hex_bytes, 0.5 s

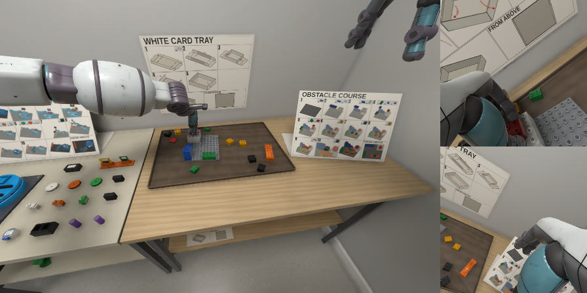R 310 37 346, 0 100 0, 3 0 100, 119, tips 21 -14 152, 30 130 154, 6 130 155. L -136 430 626, 1 100 3, 4 3 -100, 25, tips 22 -35 153, 29 -81 155, 6 -81 154. Base. Head 2 41. Camera 505, 0 66 75, 100 0 0

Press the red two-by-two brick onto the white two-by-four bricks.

8008008008008008000008008008008008008008008008008037FB77B800800800E867E78A883D80478782C7FA7BF81F800800800800800
